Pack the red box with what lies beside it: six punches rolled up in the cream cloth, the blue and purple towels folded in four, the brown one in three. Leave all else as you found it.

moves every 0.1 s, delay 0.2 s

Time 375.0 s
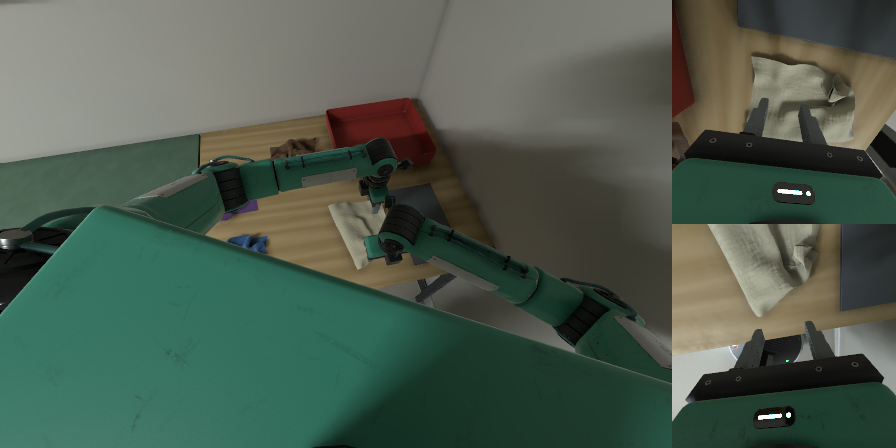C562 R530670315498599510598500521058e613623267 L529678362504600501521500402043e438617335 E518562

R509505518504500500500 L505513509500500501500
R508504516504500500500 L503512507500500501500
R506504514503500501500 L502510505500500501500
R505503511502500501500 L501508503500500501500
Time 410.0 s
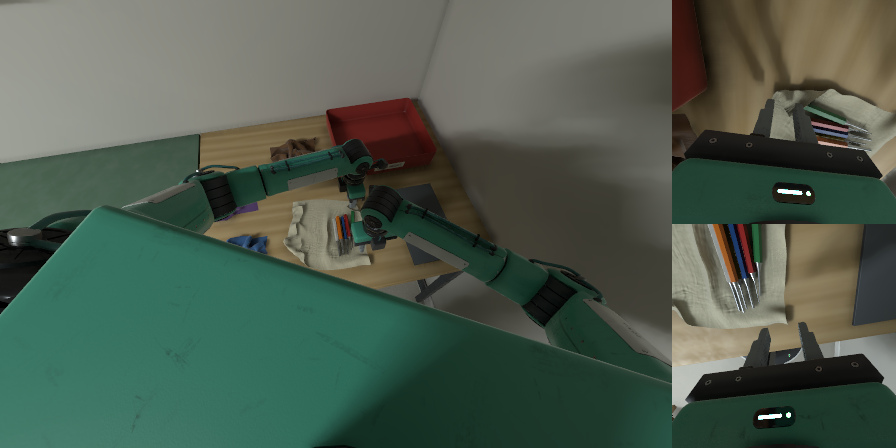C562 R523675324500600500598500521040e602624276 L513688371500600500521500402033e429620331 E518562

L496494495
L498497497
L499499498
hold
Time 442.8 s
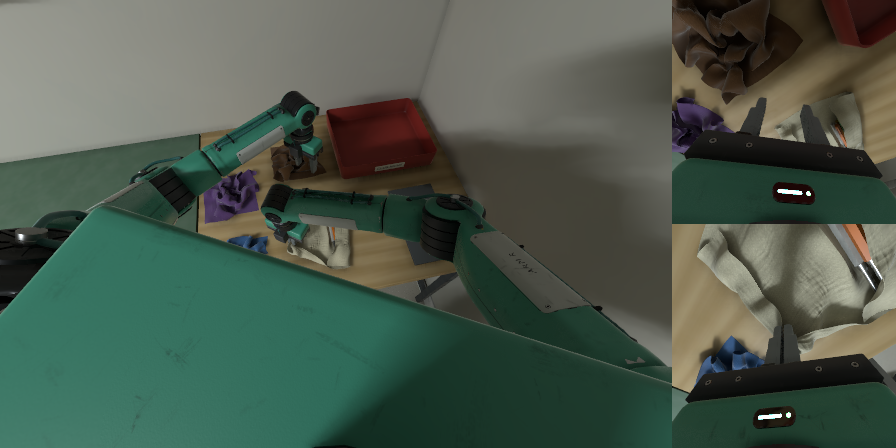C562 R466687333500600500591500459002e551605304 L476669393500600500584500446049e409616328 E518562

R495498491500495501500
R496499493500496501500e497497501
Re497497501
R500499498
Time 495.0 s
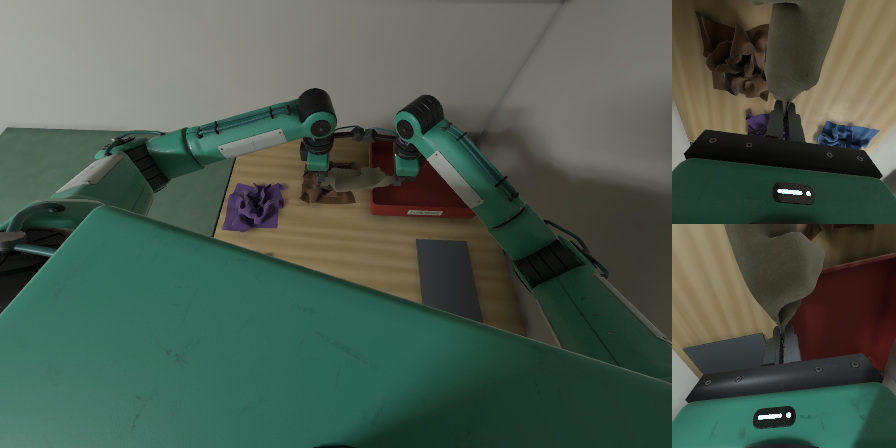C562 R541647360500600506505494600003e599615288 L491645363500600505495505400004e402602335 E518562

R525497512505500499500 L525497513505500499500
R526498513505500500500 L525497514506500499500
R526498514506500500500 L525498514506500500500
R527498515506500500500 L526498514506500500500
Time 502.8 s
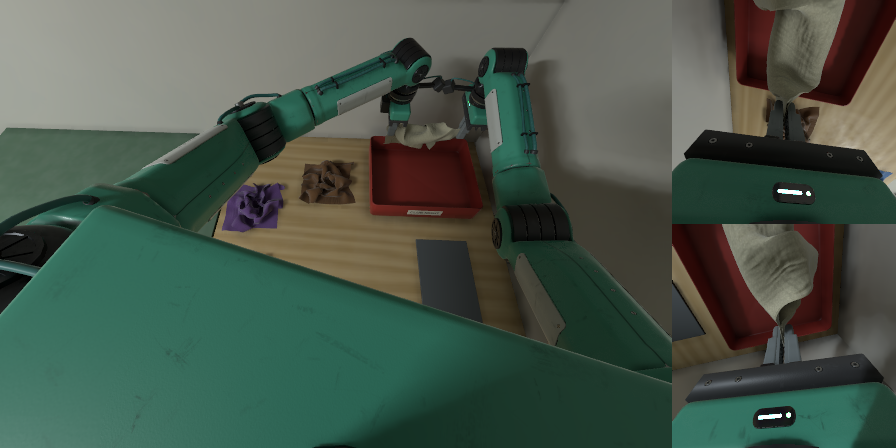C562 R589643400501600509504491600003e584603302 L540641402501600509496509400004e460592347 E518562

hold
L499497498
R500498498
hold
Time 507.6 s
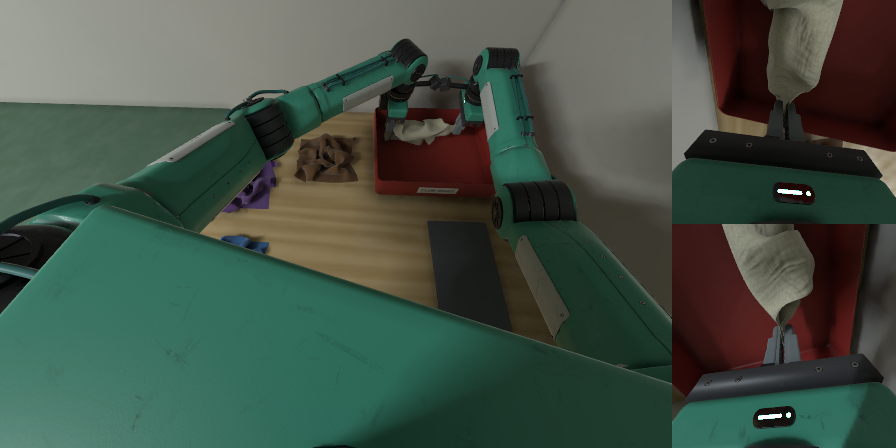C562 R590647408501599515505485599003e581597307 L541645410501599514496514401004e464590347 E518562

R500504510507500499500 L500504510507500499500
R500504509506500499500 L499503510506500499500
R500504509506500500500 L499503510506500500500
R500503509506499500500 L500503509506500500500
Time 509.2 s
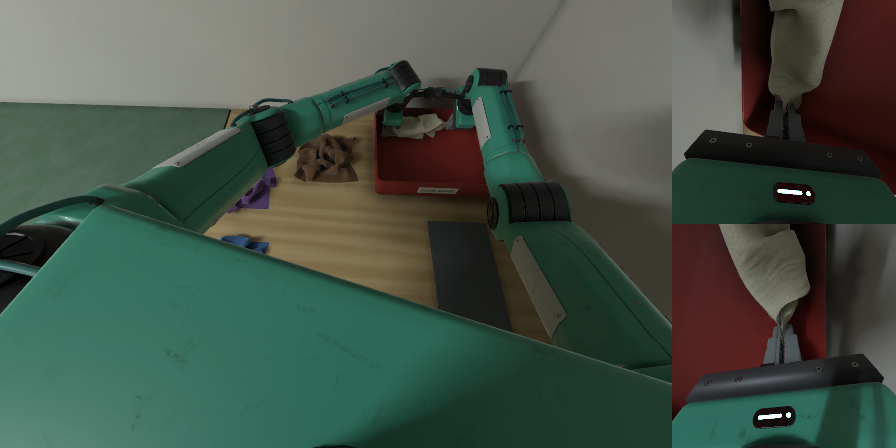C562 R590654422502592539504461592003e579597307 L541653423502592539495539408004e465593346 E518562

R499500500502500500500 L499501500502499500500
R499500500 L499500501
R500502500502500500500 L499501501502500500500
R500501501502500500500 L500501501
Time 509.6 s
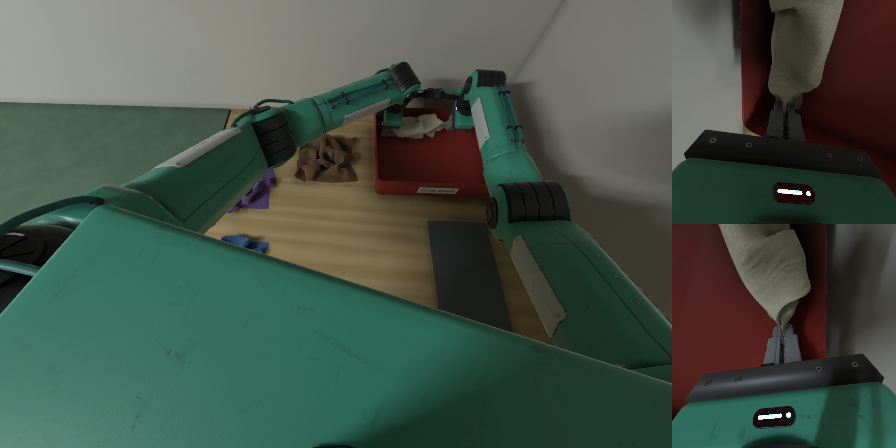C562 R590655422502592540504460591003e579597307 L541653424502592540496540409004e465593346 E518562

R500502500502500500500 L499503501502500500500
R500502500503500499500 L499503502503500499500
R500503499 L499503501
R500503500502500500500 L499502501502500500500
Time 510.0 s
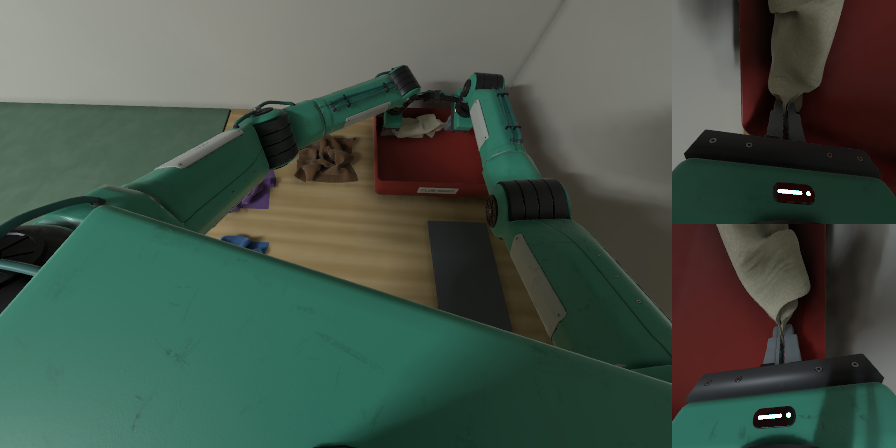C562 R590657424502591542504458591003e579596308 L541655425502591542496542409004e466594345 E518562

R499502500502500500500 L500503501502500500500
R499502499502500500500 L500503500502500500500
R499502498502500500500 L500503500502500500500
R499502499502500500500 L499503500502500500500
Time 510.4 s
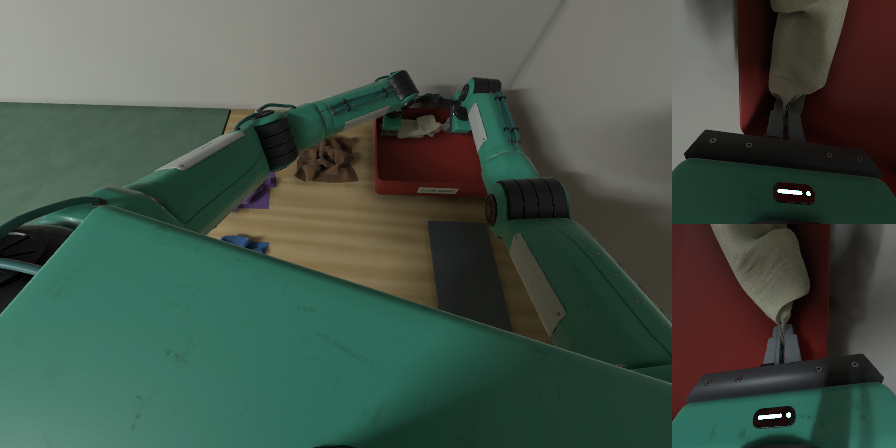C562 R591659425503589545504455589003e578596308 L541657426502589545496545411004e466595345 E518562

R499502498502500500500 L499503499
R499501498 L500501499501500500500
L500500499
hold
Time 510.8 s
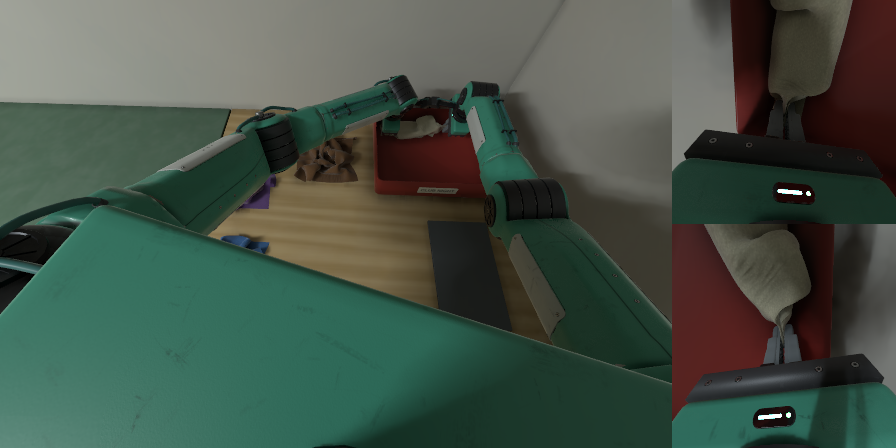C562 R590661425502588547504453588003e578596308 L541659427502588547496547412004e466596344 E518562

hold
hold
hold
R499497497500500500510 L500498499500500500510
R499496497500500500521 L500497499500500500520
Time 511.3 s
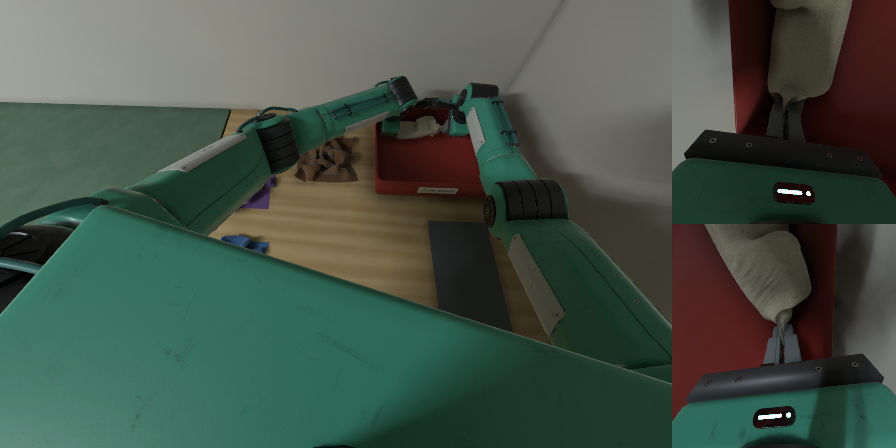C562 R591661426502588547504453588003e578596308 L542659427502588547496547412004e467596344 E518562

R500495497 L500496499
R500494497501500500527 L499495498500500500506
R501490495 L498490496
R502485491 L496485493
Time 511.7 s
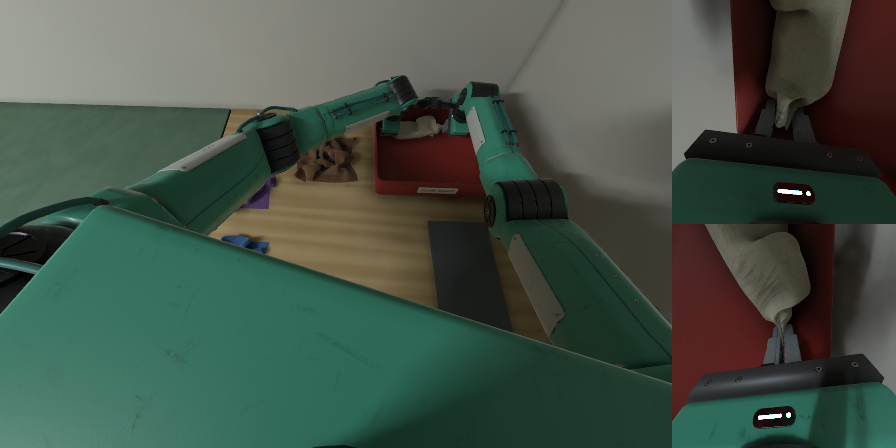C562 R590661425502588547504453588003e578596308 L542659427502588547496547412024e467595344 E518562

R503479488500500500500 L495479490e486495506
R502475486 L495476488e485494506
R501472485 L497472487e487493505
R500472486 L499472486
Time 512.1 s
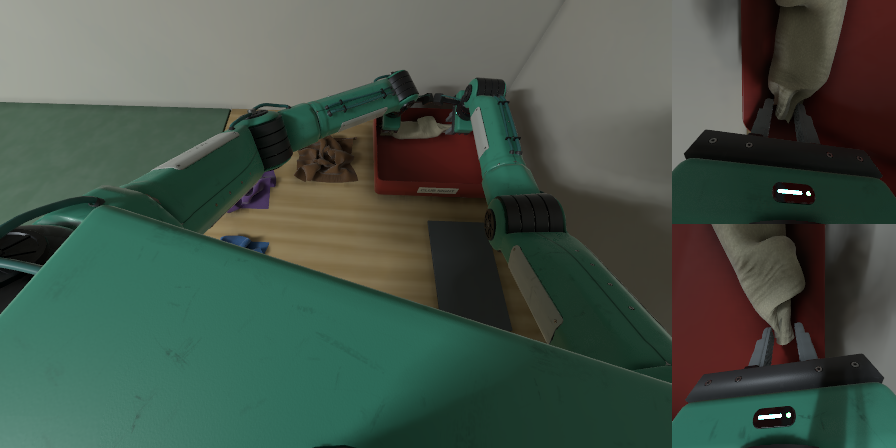C562 R591655423502588547504453588030e581603304 L541653424502588547496547412030e462594346 E518562

R499482490 L500481491
R500493496 L499493497500500500500
L499499499
hold
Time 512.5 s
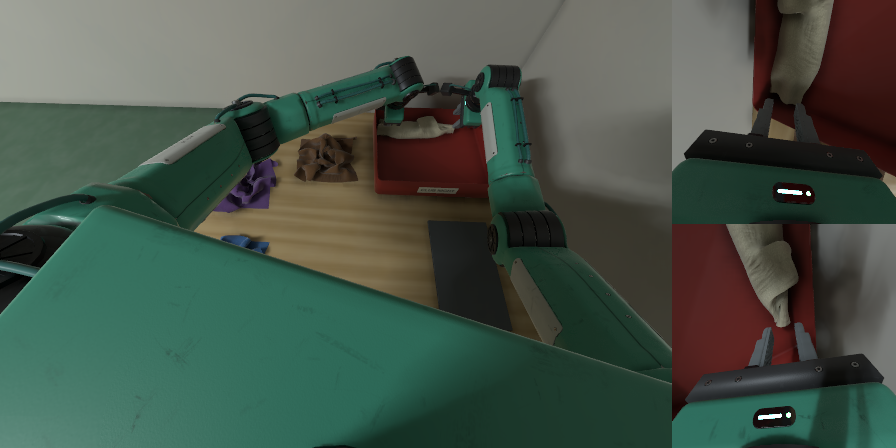C562 R592645418502588547504453588030e584608300 L540643420502588547496547412030e457592349 E518562

hold
hold
R499498498 L499499500
L497499501
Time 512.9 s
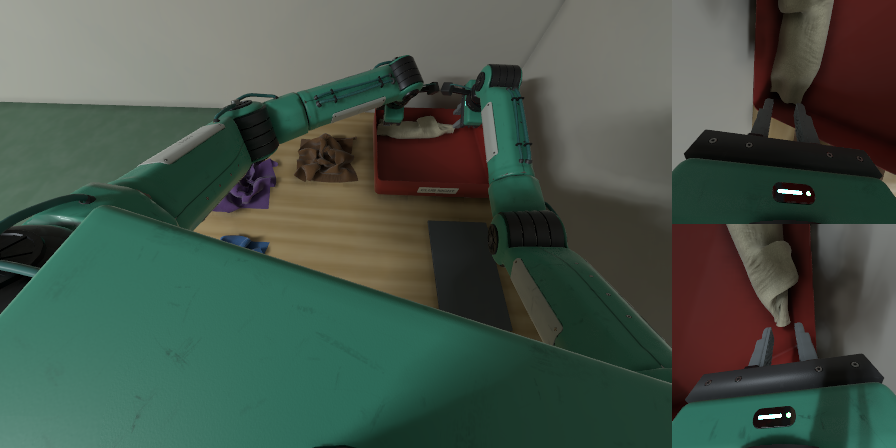C562 R592645418502588547504453588030e584608300 L540643420502588547496547412030e456592348 E518562

L497499501
hold
L499499499
hold
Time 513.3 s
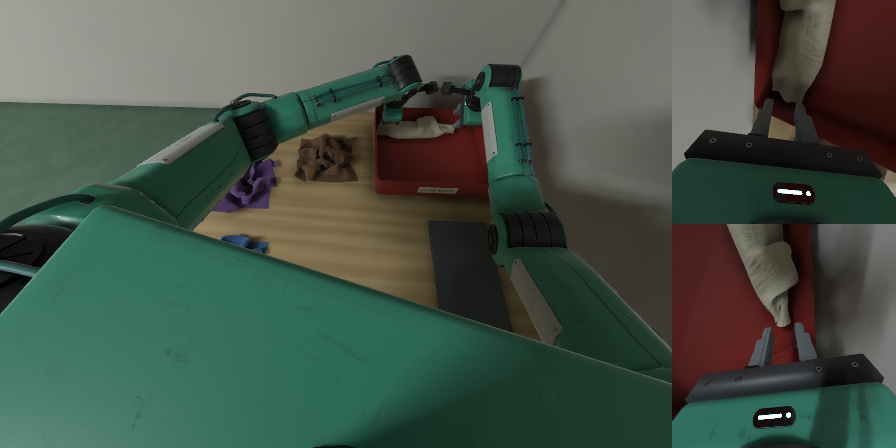C562 R592645418502588547504453588030e584608300 L539643420502588547496547412030e456592348 E518562

hold
R499498499
R499494499e499492503 L500495499e503495500
R500488498e499486503 L500488499e503489500
R500481498e499479502 L499481499e503483499
R499477498e499475503 L499476498e503479499
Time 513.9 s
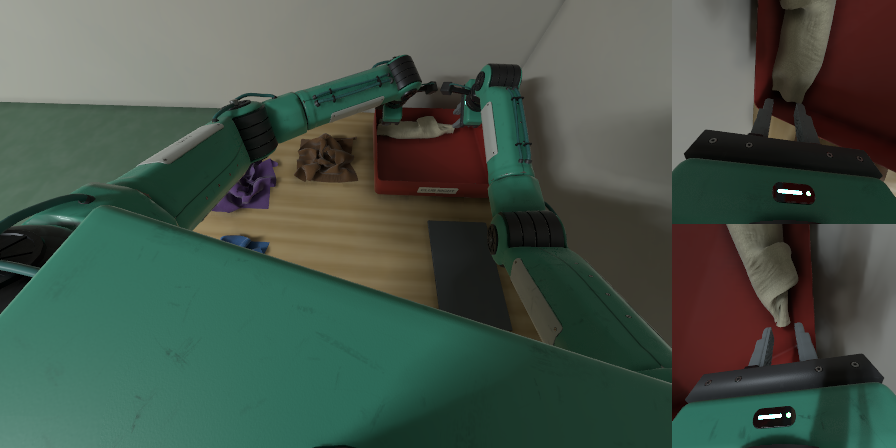C562 R591644418502588547504453588030e583608300 L539643420502588547496547412030e456592348 E518562

R499472499e500473503 L499472498e503476500
R500473499e500474503 L500473499e503476501
R500476499e500475503 L500476499e504478500
R500479499e499476503 L500479499e504480499
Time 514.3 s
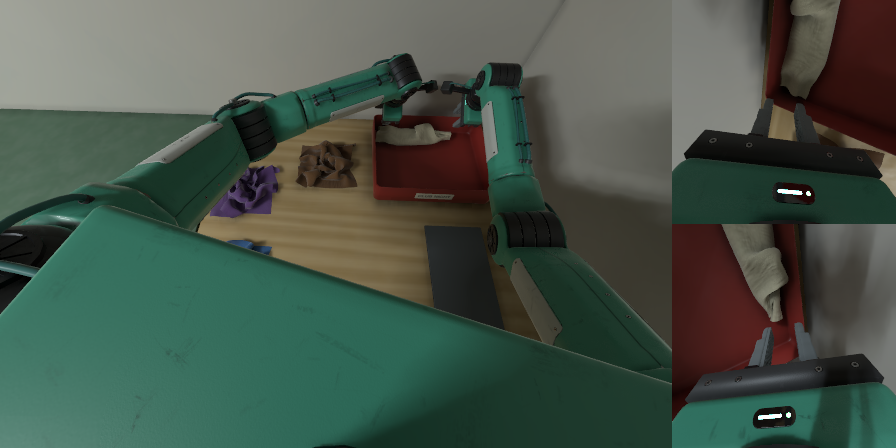C562 R591643418502588547504453588030e583608300 L539642420502588547496547412030e455592349 E518562

R500479499e499476503 L500480499e504480499
R499479498e499476502 L500479499e504480499
R499478498e499475502 L500478499e503479499
R500478498e499475503 L499478498e503479499
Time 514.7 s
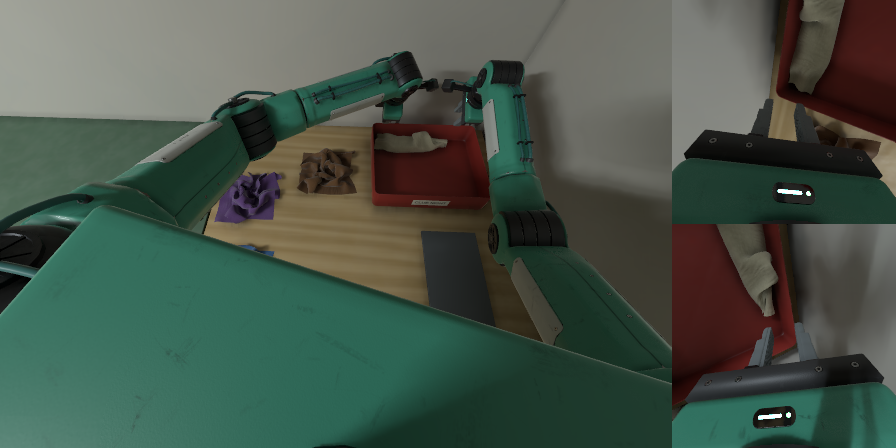C562 R591643418502588547504453588030e584608300 L539641420502588547496547412030e455591349 E518562

R500478499e499475503 L499478498e503479500
R500479499e500475503 L500478499e504479500
R499479499e500476503 L500479499e504480499
R500480498e499476503 L500480499e504480499
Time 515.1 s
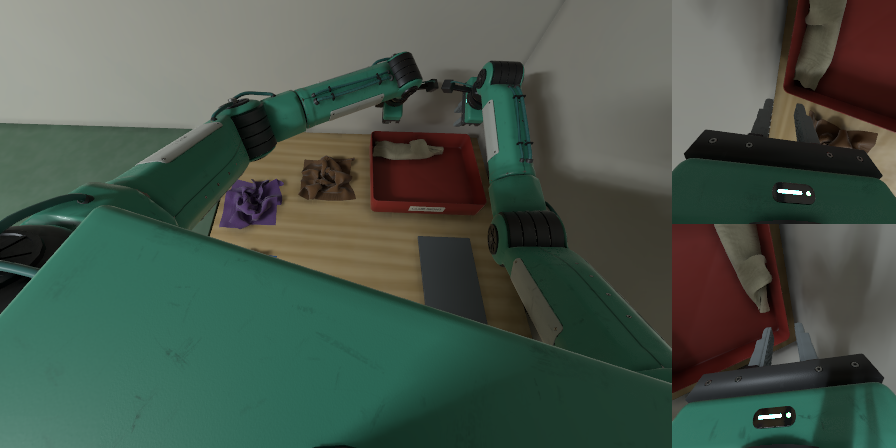C562 R591643418502588547504453588030e583608300 L539641420502588547496547412030e455591349 E518562

R500479498e499476503 L499480499e504480499
R499481498e499476503 L499482499e504480499
R499486499e498478503 L499486498e504483498
R500493499
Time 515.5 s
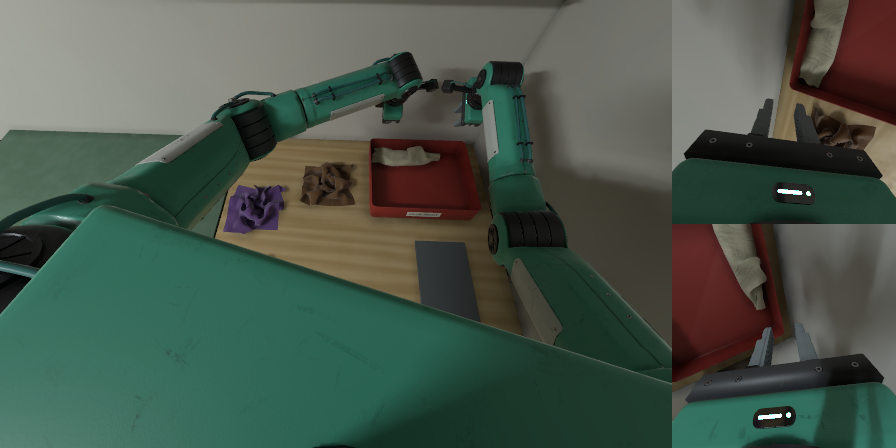C562 R591643418502588547504453588030e584608299 L539642420502588547496547412030e455591349 E518562

R500498498 L500498499
hold
hold
hold
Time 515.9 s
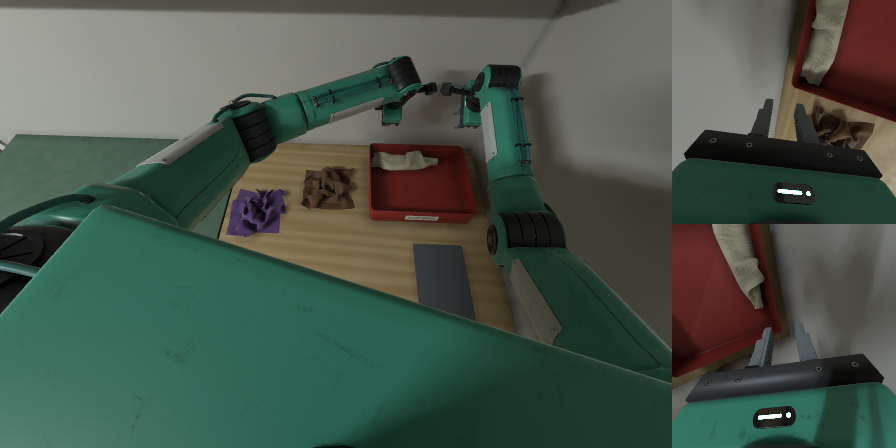C562 R591645418502588547504453588030e583608299 L539643420502588547496547412030e455592348 E518562

hold
B496503503
B489510508
B479518514
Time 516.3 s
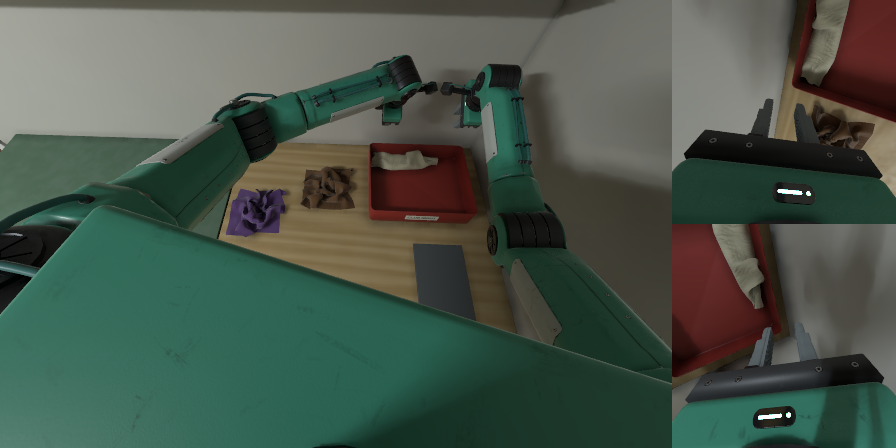C562 R591644418502588547504453588030e583608299 L539643420502588547496547412030e455592348 E518562

B470526521
B462532527
B456537531
B452541533
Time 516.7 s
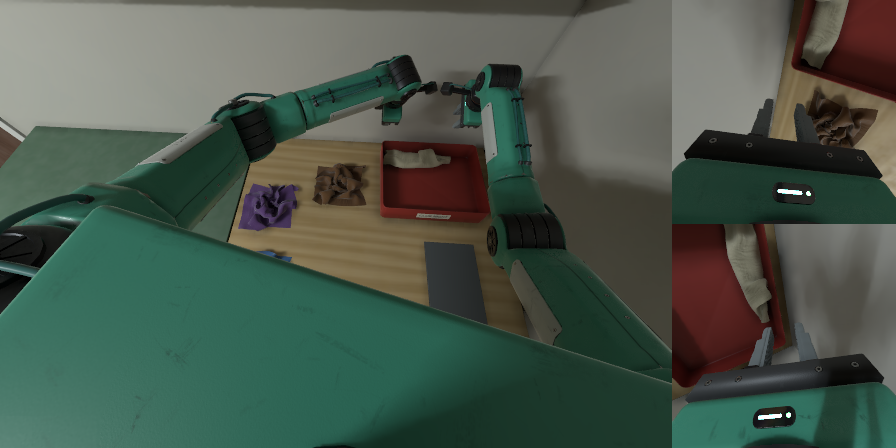C563 R590645417502588547504453588030e581609298 L537643419502588547496547412030e453592347 E518562

B451542534
B450542535
B452540534
B456537531
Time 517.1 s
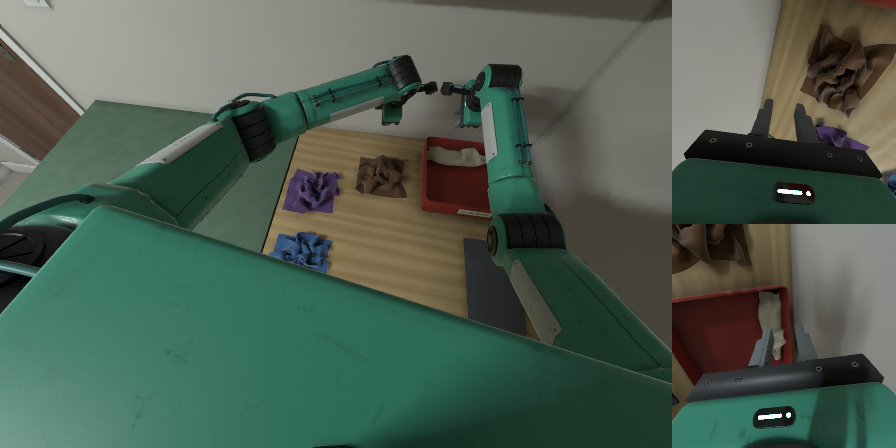C562 R591644417502588547504453588030e583609299 L539643420502588547496547412030e455592348 E518562

B462532527
B470525522
B479518516
B488511509
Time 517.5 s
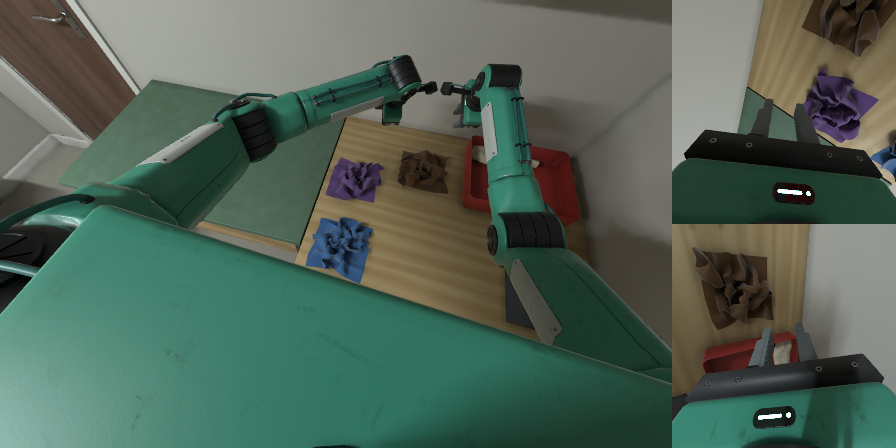C562 R592644418503588547504453588030e582608299 L539643420503588547496547412030e453592347 E518562

hold
hold
hold
hold
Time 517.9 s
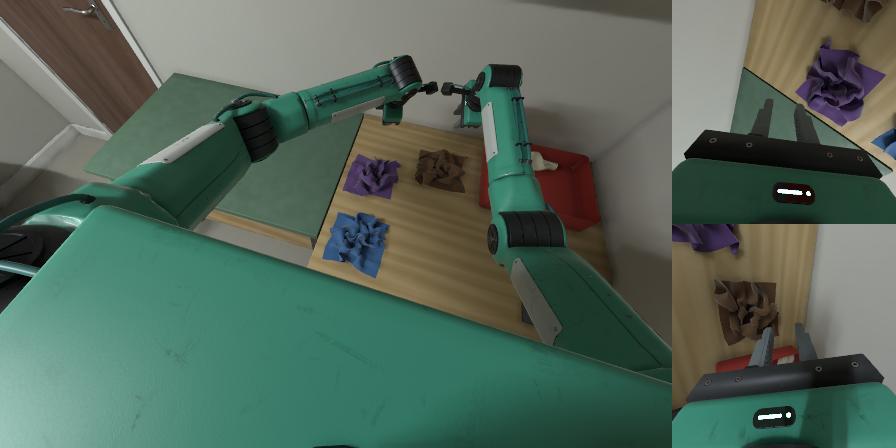C562 R592644418503588547504453588030e585608300 L540643421503588547496547412030e458592349 E518562

hold
hold
hold
hold
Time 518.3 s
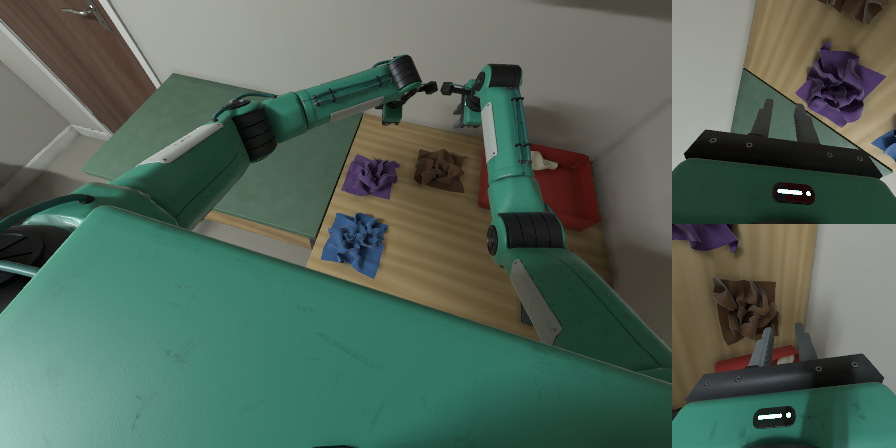C562 R591644418502588547504453588030e583609299 L539643420502588547496547412030e455592348 E518562

hold
hold
E498500
E484498
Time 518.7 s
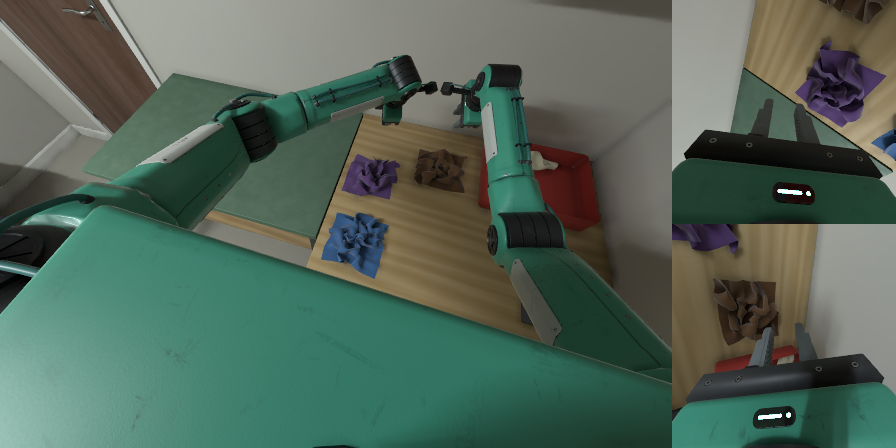C562 R591645418502588547504453588030e583608299 L539643420502588547496547412030e455592348 E518562

E459495
E437493
E431492
E447494
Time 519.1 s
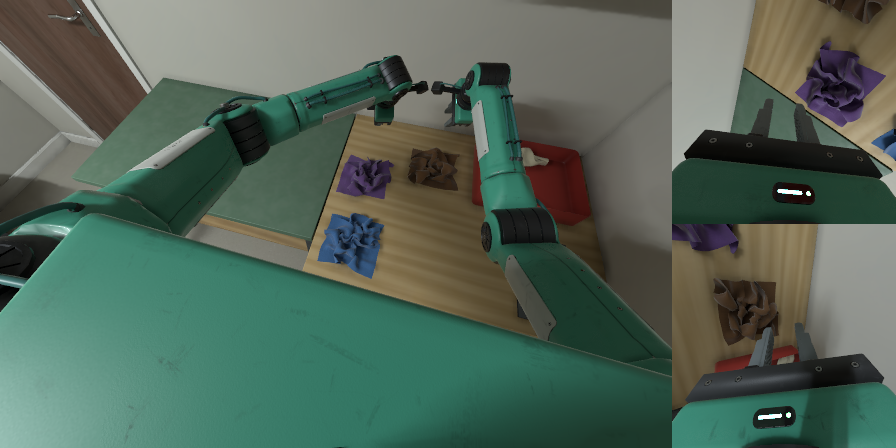C562 R581644423500588547499453588030e580609304 L528643422500588547501547412030e449592345 E515562

hold
hold
hold
hold
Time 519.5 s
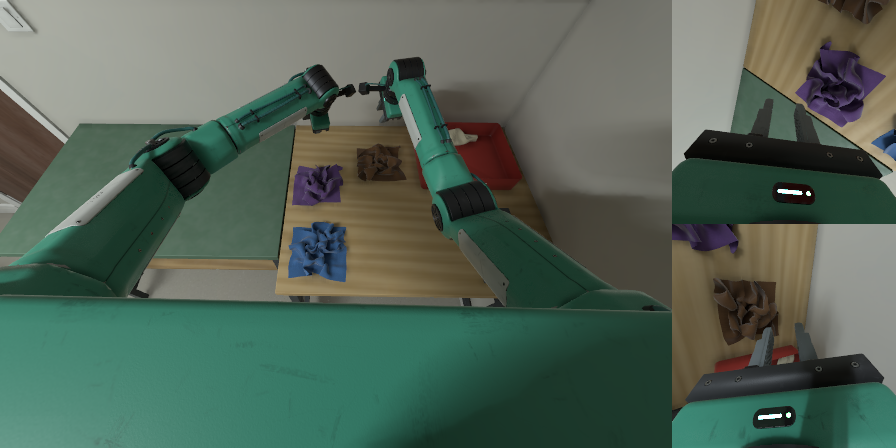C560 R533645436488588546478453585030e561609320 L482644423488588546522547415030e424592329 E501560

hold
hold
R499499492499501500500 L498500493500499500500
R498500485499503500500 L496500488499498499500
R497500480499504501500 L495501484498498499500
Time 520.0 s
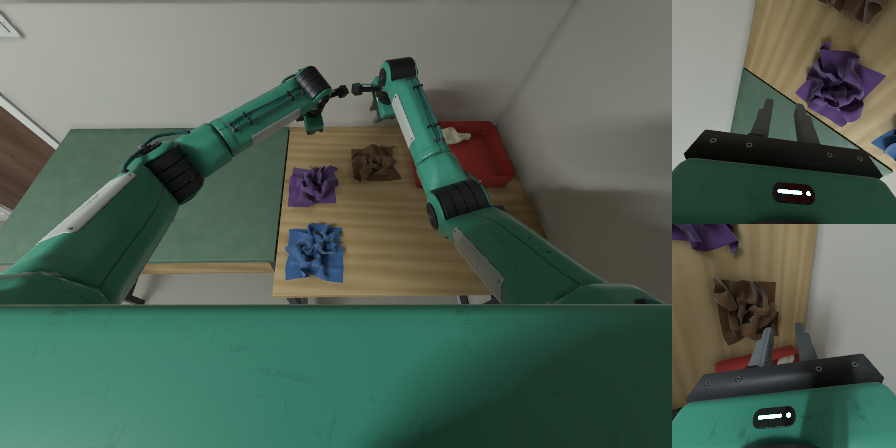C560 R530645436488588545476453585030e559609321 L479644422487588545523547415030e422593328 E500560

R497500478498504501500 L494501482498498499500
R497501476497505500500 L494502481498497499500
R496502475497505500500 L493502480498497499500
R495502472497506501500 L493503477498497498500
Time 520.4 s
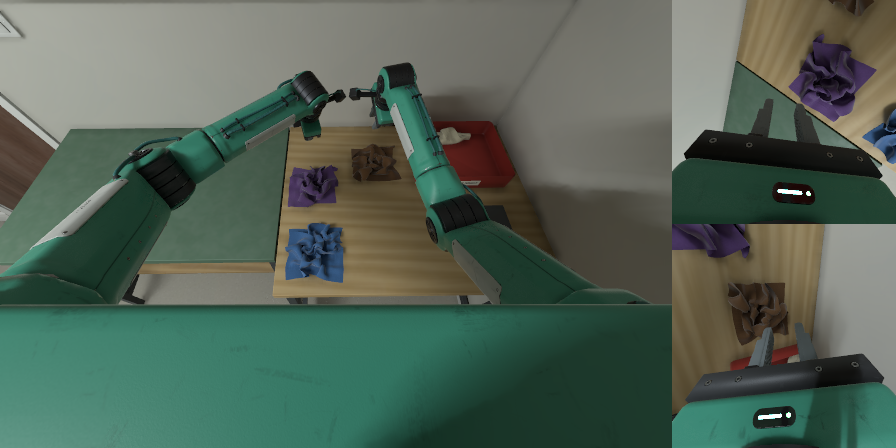C560 R529645428489589544482455587030e560615317 L477644416487589543527545415030e418595327 E500560

R495502470497506501500 L492504476497497498500
R494503468497506501500 L492503475497496498500
R494503467497507501503 L491504473497496499503
R494504466496508501500 L492505472497496499500
